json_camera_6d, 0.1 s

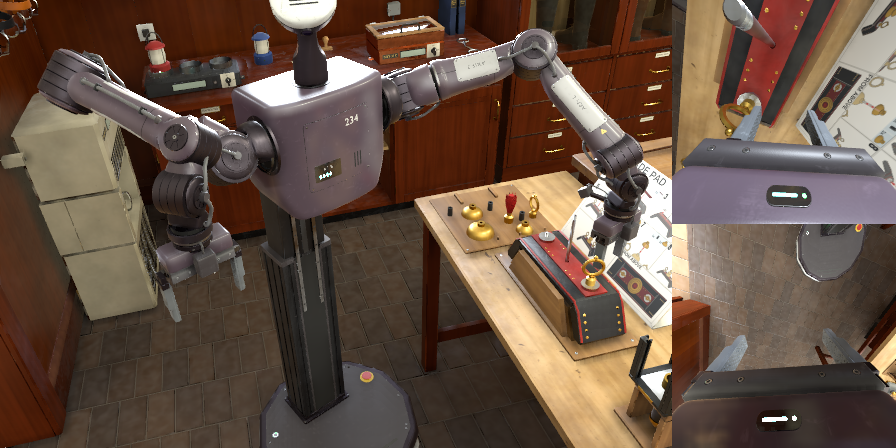R -218 125 1000, 7 82 57, 81 -38 45, 110. L 643 78 1387, 7 82 57, 83 -36 42, 64. Base. Camera 1061, -7 -82 -57
{"right": {"position": [-0.218, 0.125, 1.000], "rotation": [-0.588, -0.425, 0.689, 0.806, -0.384, 0.451], "gripper": 0.110}, "left": {"position": [0.643, 0.078, 1.387], "rotation": [-0.553, -0.440, 0.708, 0.830, -0.365, 0.421], "gripper": 0.064}, "base": [0.000, 0.000, 0.000]}

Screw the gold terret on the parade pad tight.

{"right": {"position": [-0.217, 0.125, 1.000], "rotation": [-0.588, -0.424, 0.689, 0.806, -0.384, 0.451], "gripper": 0.110}, "left": {"position": [0.659, 0.083, 1.378], "rotation": [-0.565, -0.434, 0.702, 0.822, -0.371, 0.432], "gripper": 0.064}, "base": [0.000, 0.000, 0.000]}
